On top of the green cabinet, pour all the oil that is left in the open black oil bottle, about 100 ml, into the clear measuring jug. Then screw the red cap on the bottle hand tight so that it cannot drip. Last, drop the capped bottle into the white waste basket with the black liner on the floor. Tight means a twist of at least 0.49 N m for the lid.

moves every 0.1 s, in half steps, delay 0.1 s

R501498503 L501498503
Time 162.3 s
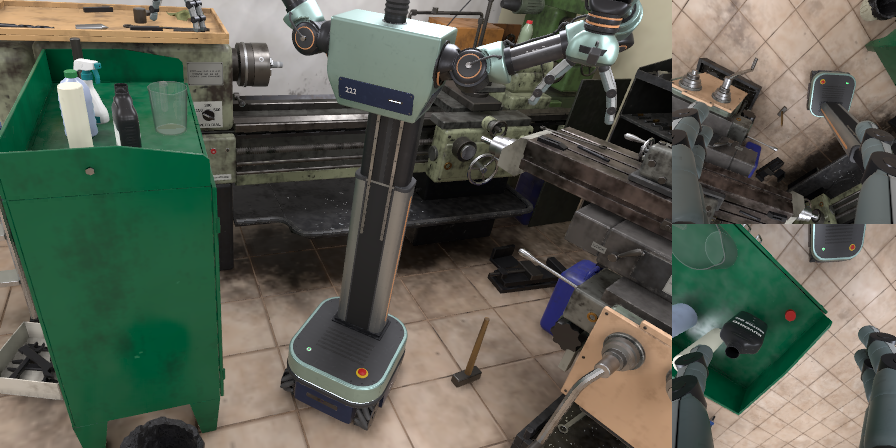C532 R405571586500600500590500456126t500425646i512574647m488574647e443522655 L628574498500600500410500544126t500575645i512426647m488426647e666547560

R501492503 L501492503
R501480503e501482498 L501478503e499480502
R501464504e498466499 L501464504e501466498
R501456504e500458500 L501456504e500458500
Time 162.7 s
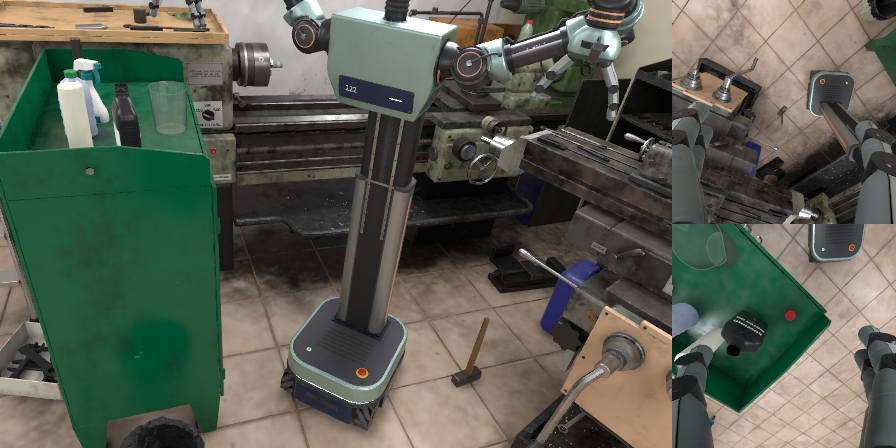C532 R405565586500600500590500456126t500425646i512574647m488574647e443518655 L628569498500600500410500544126t500575645i512426647m488426647e666543561

R501458504e500458500 L501458503e500458500
R501468503e497466501 L501468503e504472495
R501484503 L499484502e503488497
hold
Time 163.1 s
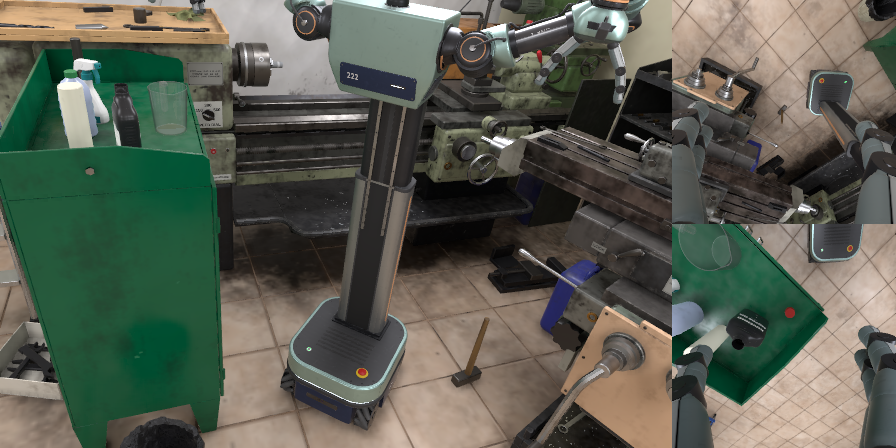C532 R406560586500600500590500456126t500425646i512574647m488574647e443511655 L628563498500600500410500544126t500575645i512426647m488426647e666536560

hold
hold
hold
R500502494494498500500
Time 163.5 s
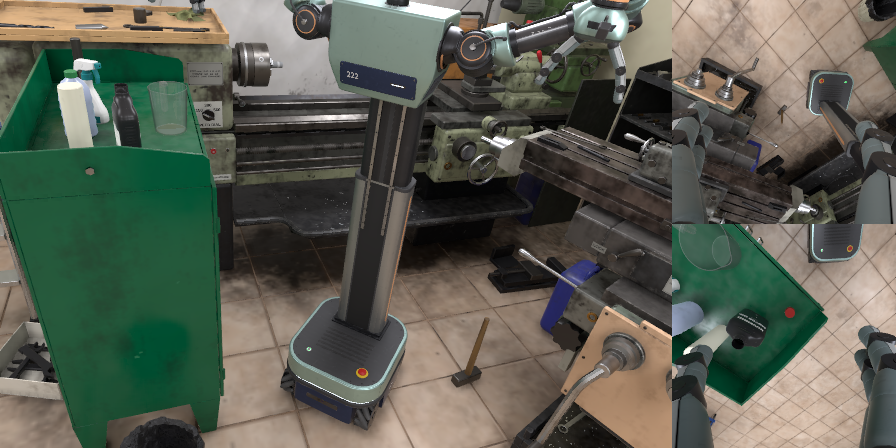C532 R406560586500600500590500456126t500425646i512574647m488574647e443511655 L628563498500600500410500544126t500575645i512426647m488426647e666536560

R499510478485496499500
R498518459475492497500
R497526439465488496500
R496534424456486497500
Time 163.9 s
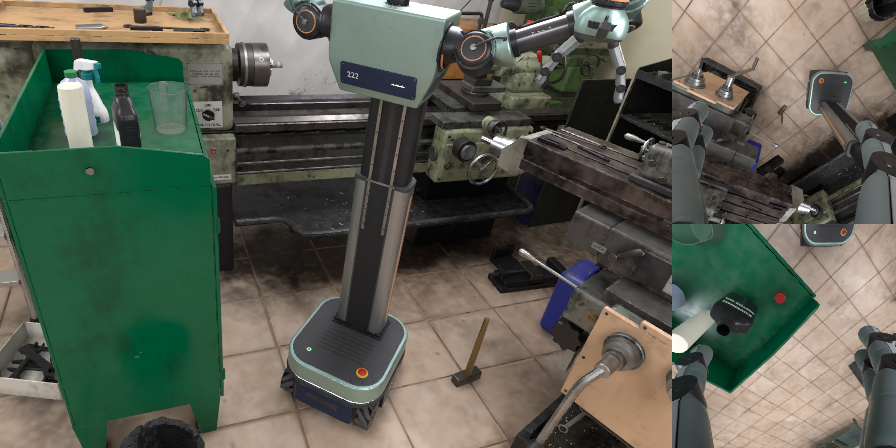C532 R405564576503599483592491462126t500425646i512574647m488574647e440514656 L628563498500600500410500544126t500575645i512426647m488426647e666536560

R496540411448486496500
R500546406444486495500 L501498504
R504552408444488495500
R507558411446490495500
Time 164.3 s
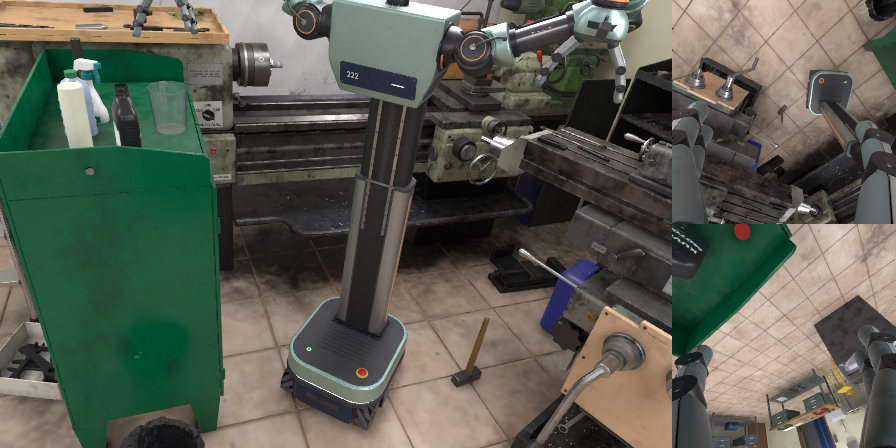C532 R405574555510585448595476478126t500425646i512574647m488574647e431525659 L628563498500600500410500544126t500575645i512426647m488426647e666536560

R510564414446494497500
R516572421446498497500
R523576430444502497500
R530568447446506495500
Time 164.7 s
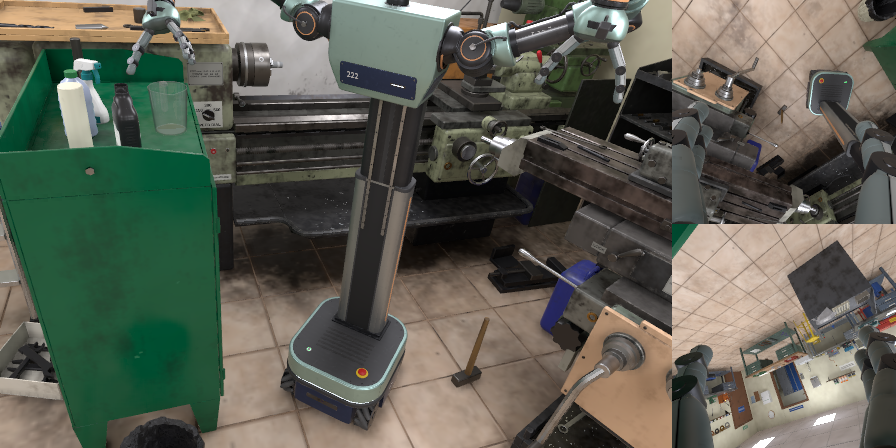C532 R409591535513554417594466493126t500425646i512574647m488574647e419545661 L628563498500600500410500544126t500575645i512426647m488426647e666536560

R536560460449508494500
R531550473459510496500
R522536487469512497500e496552501
R520530492475512499500e496504494
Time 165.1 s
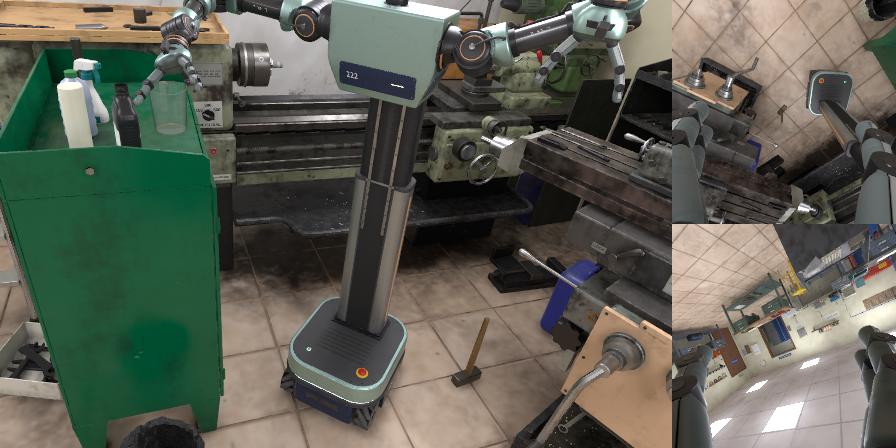C532 R414600529508530405592462496126t500425646i512574647m488574647e415567663 L628563498500600500410500544126t500575645i512426647m488426647e666537560

R519528494477514498500e496448471
R521526501477512498500e495452466
R509526516483518500500e498534506
R503524527485520501500e507594541
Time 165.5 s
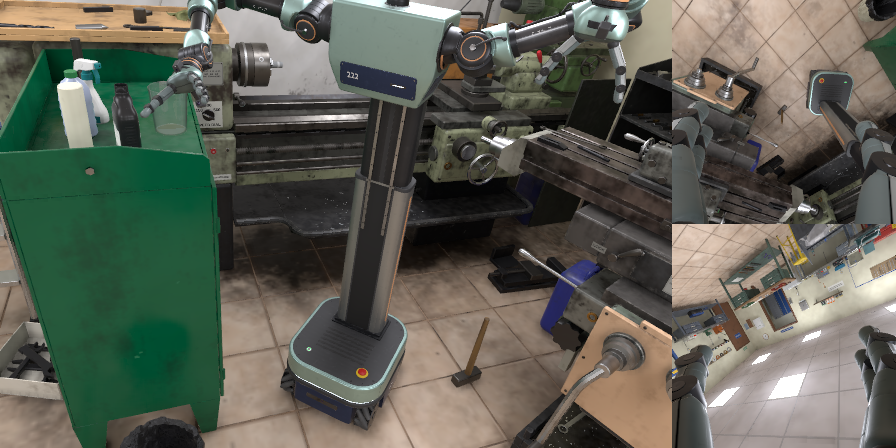C532 R417606529498515401591460492126t500425646i512574647m488574647e415565660 L628564497500600500410500544126t500575645i512426647m488426647e666536560

R502522530485522501500e513594541
R500522534485522499500e515578529
R497524537487524500500e510538519
R495524543489528502500e512534519
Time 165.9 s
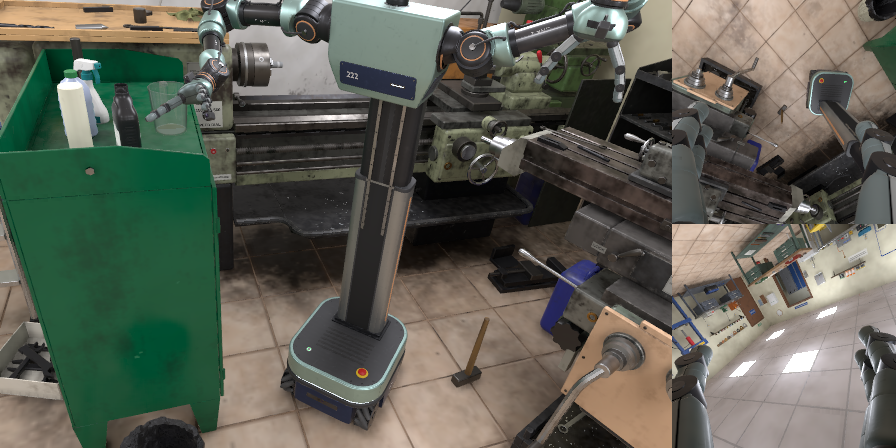C532 R416612537478503403588458479126t500425646i512574647m488574647e417581667 L628563498500600500410500544126t500575645i512426647m488426647e666536560

R494526545489530502500e531578537
R488528557489536502500e549600547
R478534579490544505500e553584547
R470540595495550507500e554564545
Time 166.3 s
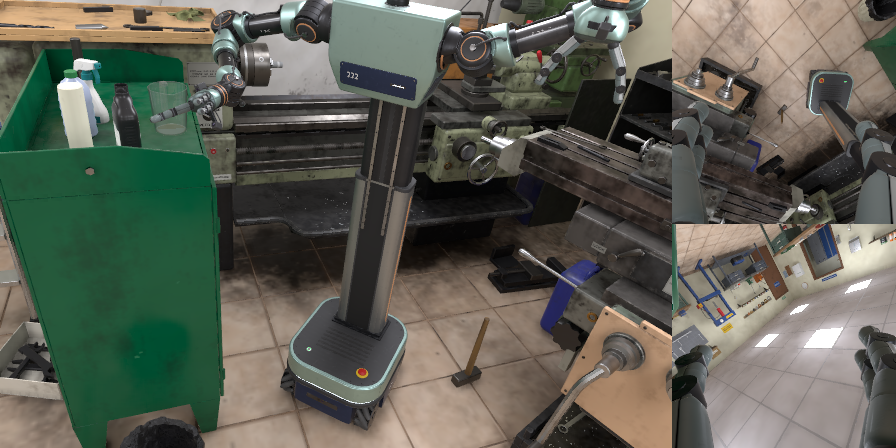C532 R412618549454495411581458460126t500425646i512574647m488574647e426598676 L628564497500600500410500544126t500575645i512426647m488426647e666536560

R464542598504550508500e551548542
R460544592511544510500e541530534
R455552588517540512500e531516526
R447554583523538513500e515502518
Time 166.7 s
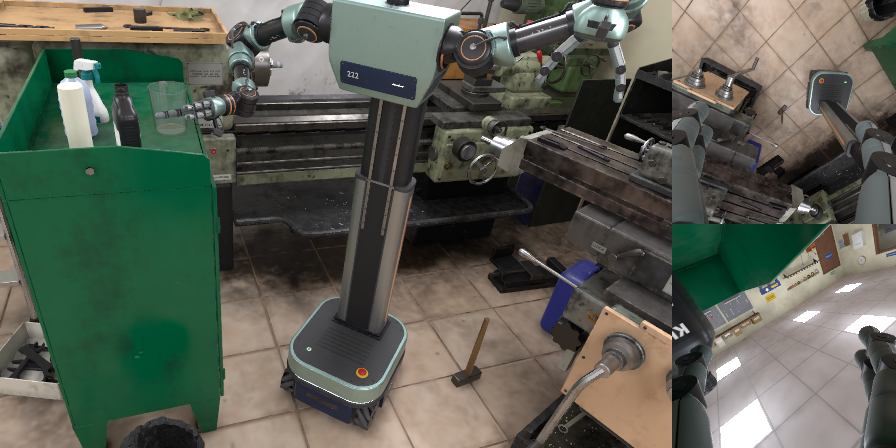C532 R403629569427496431566468432126t500425646i512574647m488574647e435604683 L628563498500600500410500544126t500575645i512426647m488426647e666536560

R437552575527534514500
R434546565529528515500
R435536555527522514500
R447522540523516513500
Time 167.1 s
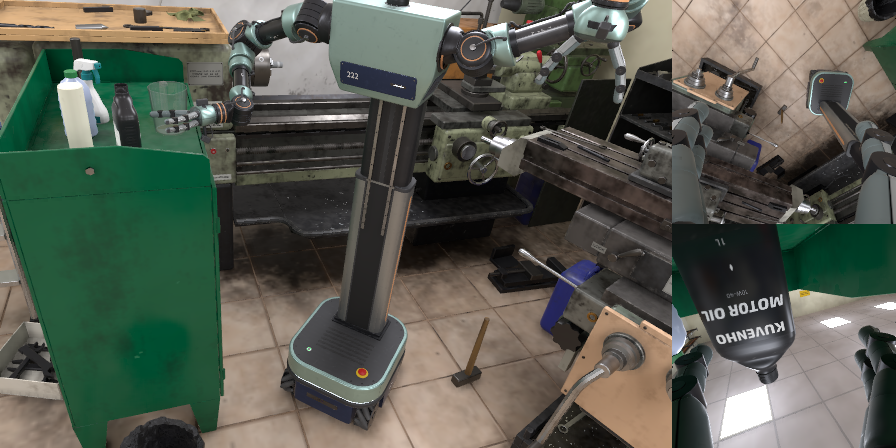C532 R389639584415499448552491415126t500425646i512574647m488574647e434601684 L628563498500600500410500544126t500575645i512426647m488426647e666536560

R461512526516510508500
R478506513509506503500
R492502505
R499498504
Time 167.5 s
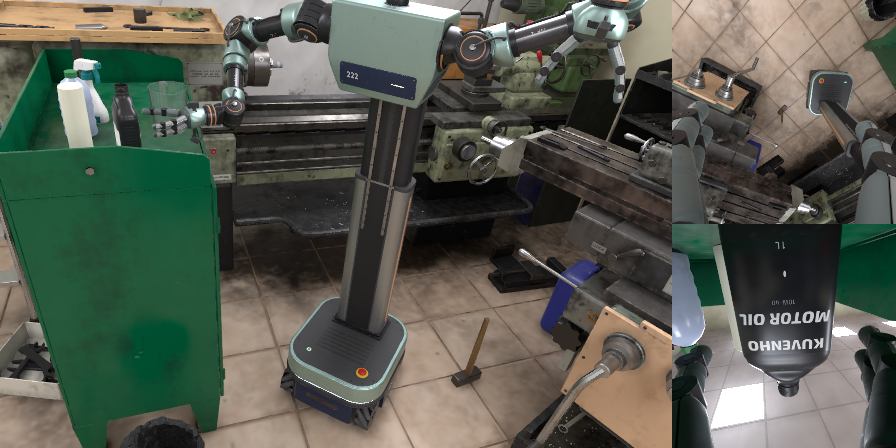C532 R383641587412500453547500412126t500425646i512574647m488574647e432599683 L628563498500600500410500544126t500575645i512426647m488426647e666536560

hold
hold
R491498495
R478496485499498502500
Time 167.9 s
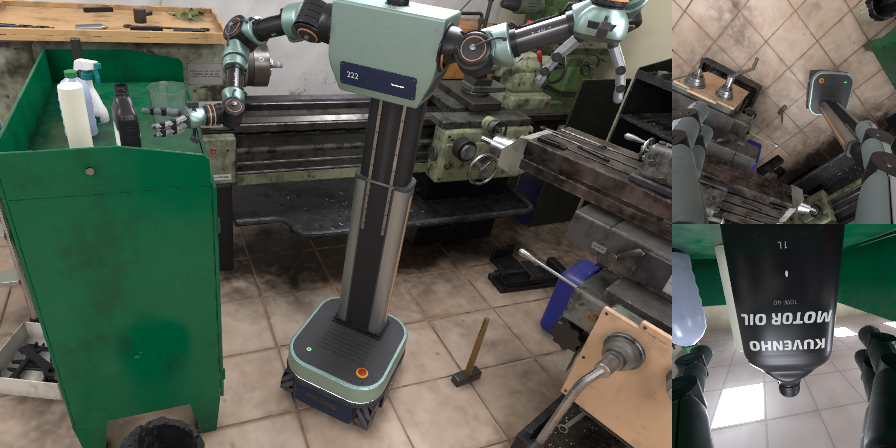C532 R381641586412500452548500412126t500425646i512574647m488574647e432599683 L628563498500600500410500544126t500575645i512426647m488426647e666536560

R461496477499496502500
R450496473
R454496475
R461498477499498497500
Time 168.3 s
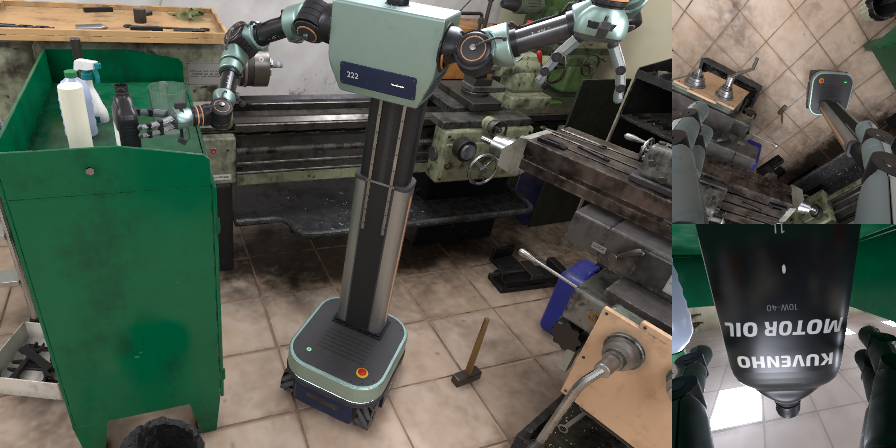C532 R372640581413499451549500413126t500425646i512574647m488574647e433605680 L628563498500600500410500544126t500575645i512426647m488426647e666536560

R475500487
R487498495500500500500
hold
hold
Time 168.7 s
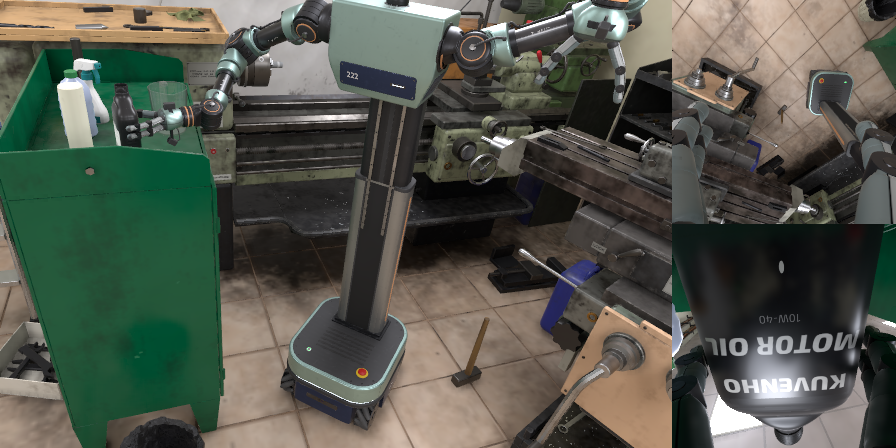C532 R369641579413500451549500413126t500425646i512574647m488574647e433608679 L628563498500600500410500544126t500575645i512426647m488426647e666536560

R501498503t500504500i500496500m500496500
Rt500505500i500495500m500495500
hold
Rt500504500i500496500m500496500
Rt500504500i500496500m500496500
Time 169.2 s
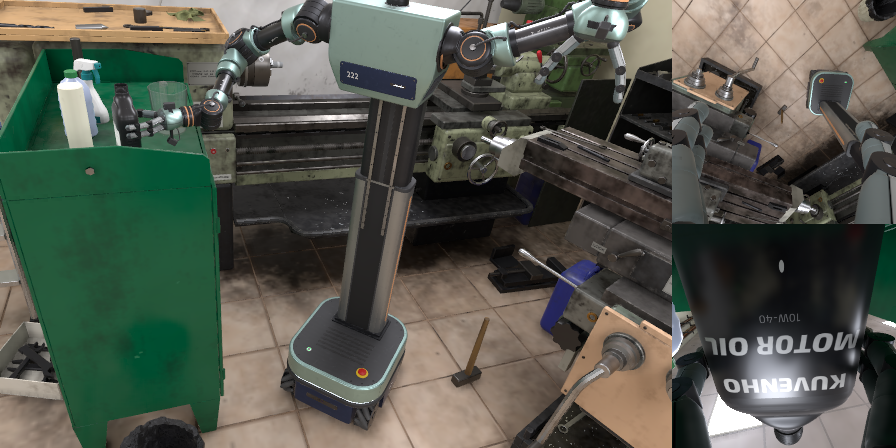C532 R368641579413500451549500413115t500433646i512565647m488565647e433608679 L628563498500600500410500544126t500575645i512426647m488426647e666536560

Ri500496500m500496500
Rt500503500i500496500m500496500
Rt500499500i500496500m500501500
Rt500505502i500496501m500496501
R501498503t500519503i500487502m500486502
Rt500532503i500477503m500476503
